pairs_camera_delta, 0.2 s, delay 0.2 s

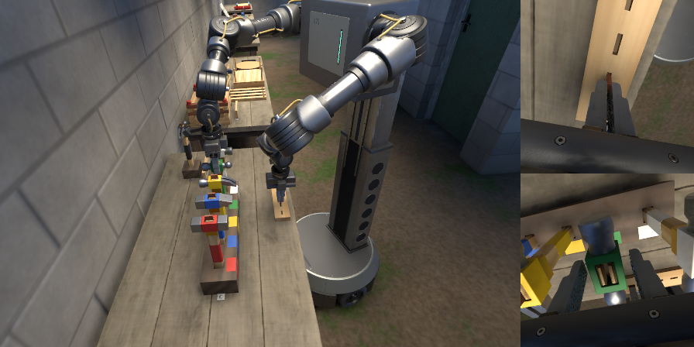R -151 -26 991, 5 80 60, -6 -59 80, 50. L 82 101 1140, 4 80 59, 100 -8 3, 4. Base. Camera 818, -5 -80 -59

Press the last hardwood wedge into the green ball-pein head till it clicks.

R: position x=-3 y=-15 z=-9 rotation rx=+0.0 ry=+0.0 rz=+0.0 | L: position x=-22 y=-62 z=-35 rotation rx=-0.3 ry=-10.9 rz=-8.2 grip=-4
